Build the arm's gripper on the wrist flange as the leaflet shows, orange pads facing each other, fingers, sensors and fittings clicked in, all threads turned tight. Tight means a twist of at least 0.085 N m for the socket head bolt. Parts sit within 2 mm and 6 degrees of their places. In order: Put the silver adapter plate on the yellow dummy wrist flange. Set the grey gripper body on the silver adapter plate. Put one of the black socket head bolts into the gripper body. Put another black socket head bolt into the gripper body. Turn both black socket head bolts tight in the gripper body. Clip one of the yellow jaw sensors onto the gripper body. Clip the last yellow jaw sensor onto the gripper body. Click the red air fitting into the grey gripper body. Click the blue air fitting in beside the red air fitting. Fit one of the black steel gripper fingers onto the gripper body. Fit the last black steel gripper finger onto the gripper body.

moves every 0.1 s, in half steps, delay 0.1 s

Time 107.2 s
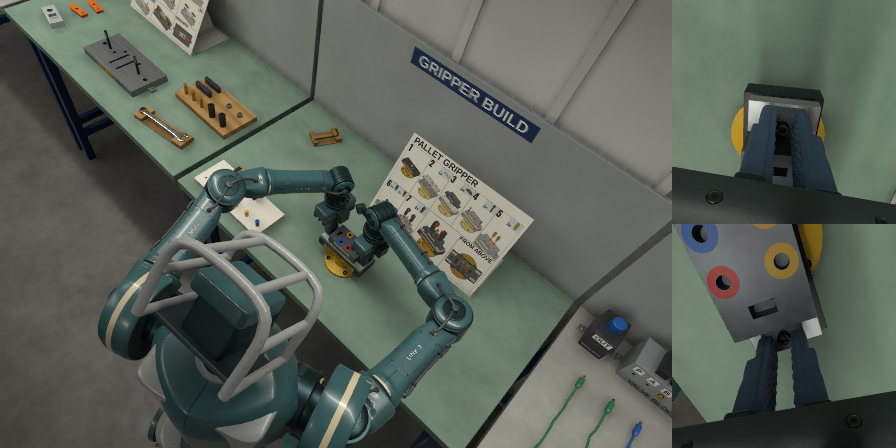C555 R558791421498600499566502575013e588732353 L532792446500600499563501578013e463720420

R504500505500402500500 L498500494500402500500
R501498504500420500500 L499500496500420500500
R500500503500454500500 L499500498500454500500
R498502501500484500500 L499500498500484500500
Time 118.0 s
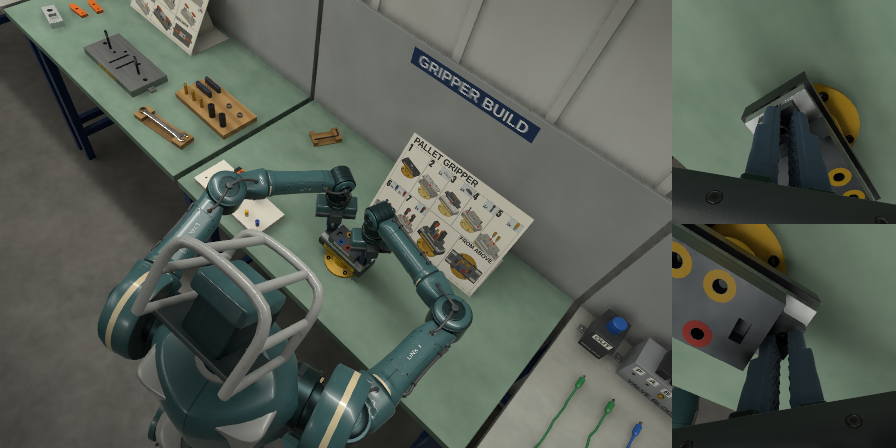C555 R558792420499600499600501496009e588733353 L533792447500600499600500499008e464724420

hold
R497498500501490502510 L502500499500490500510
R499498498501476502504 L499500498500476500504
R502498499500448500500 L497500500500448500500
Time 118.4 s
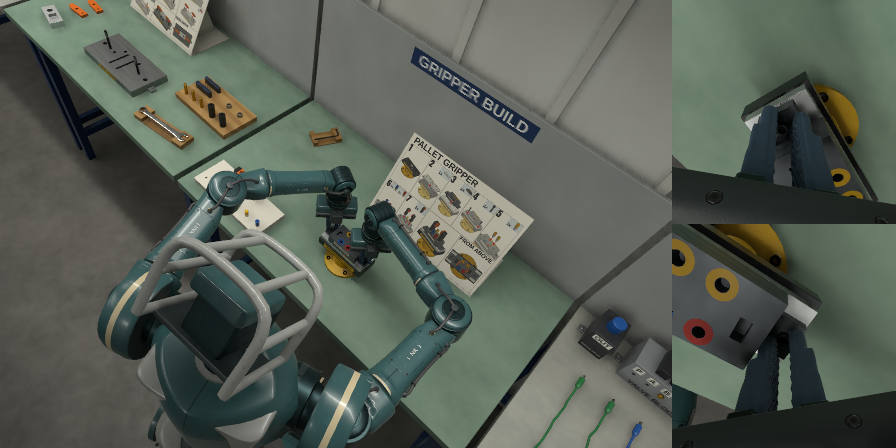C555 R558792420499600500600501503013e588733352 L532792446500600499600500507013e464723420

R504502502500420500500 L497500500500420500500
R505502504500402500500e500494500 L494500499500400500500
R505500504500392500500 L493500498500390500500
R504498505500388500500 L495500496500388500500e499482498
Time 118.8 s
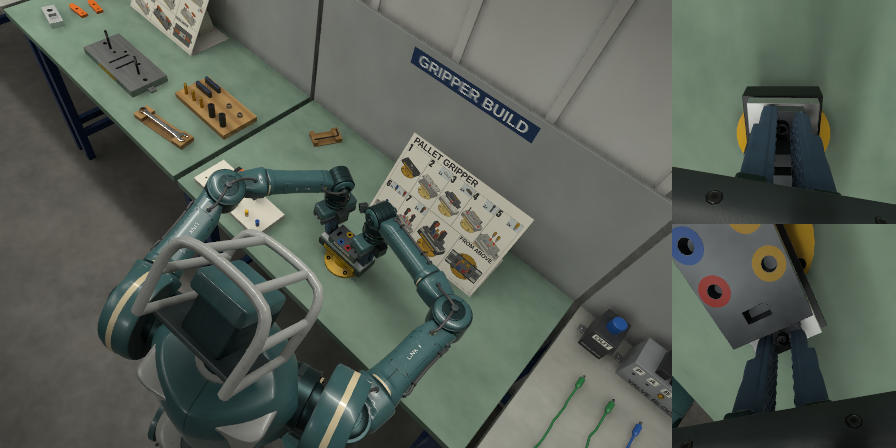C555 R558792421498600500574501568013e588733353 L532792446500600499571501570012e463722420

R504500505500390500500 L496500495500392500500
R504502505500402500500 L498500494500402500500
R502502503500420500500 L499500496501420502500
R500500503500454500500 L500500497500454500500
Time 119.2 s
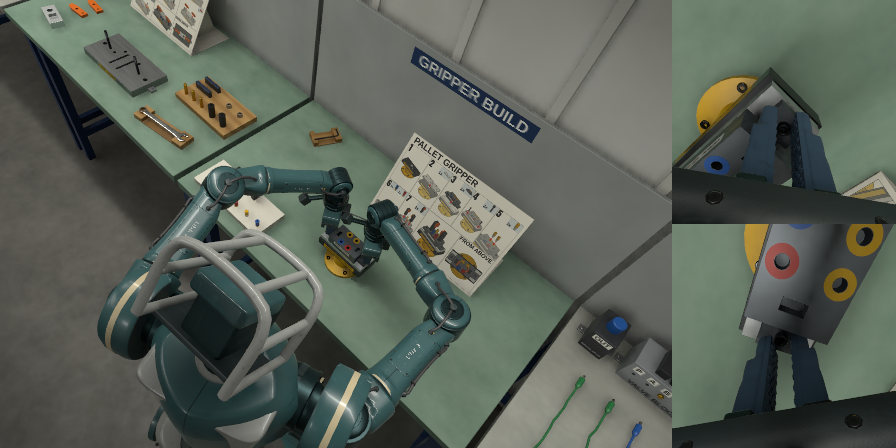C555 R559792422498600499509501600013e587733353 L531792445500600499506501600012e463718420

R500500500500484500500 L500500500500484500500
R497500500
L502500499
R497500500500502500487 L502500499500502500488
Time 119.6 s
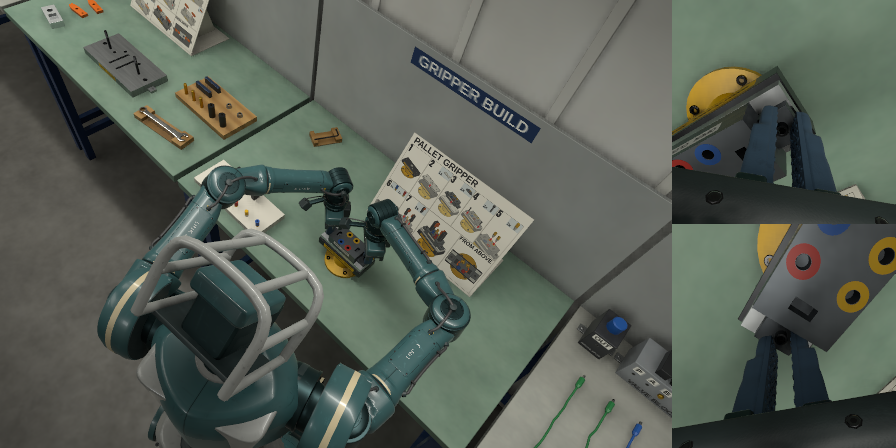C555 R559792422499600499502501600013e587734353 L531792445500600499499501600012e463718420

R497500500500508500500 L502500499500510500500
R497500500501522502500 L500500500499522498500
R499500498501552502500e503494498 L501500502499550498500
R498500497500580500500 L502500503500580500500
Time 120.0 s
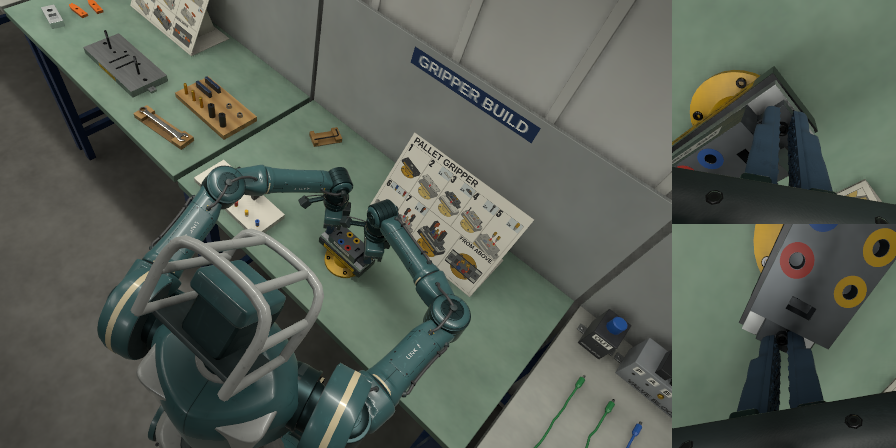C555 R559792421498600499522501598008e588733353 L531792445500600499519501598009e463719420

R495500496500598500500 L502500503500598500500
R495500496500608500500 L505500504500608500500
R495500496500614500500e502496499 L507500502500612500500
R495500496500614500500 L507500502500612500500
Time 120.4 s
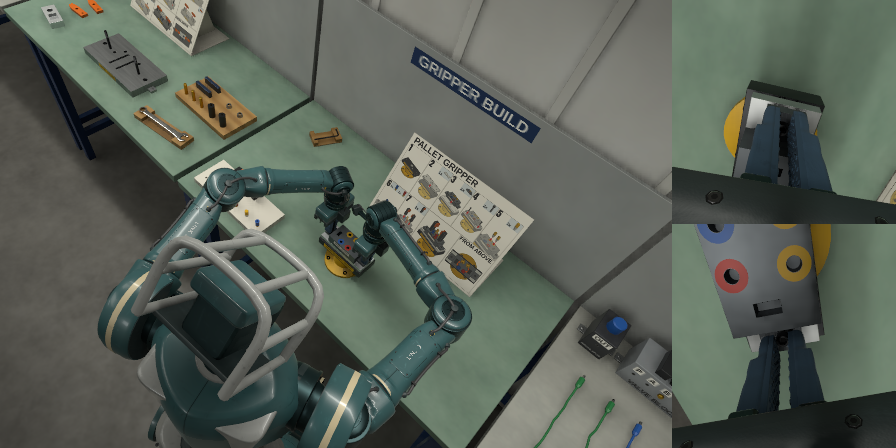C555 R558792421499600500585501553009e588733353 L532792446500600499583501556009e463722420

R495498496498600501500 L506500501499600498500
R493498498500580503500 L504500502499580498500
R494498499501548502500 L504500502500546500500
L503500500502518499500
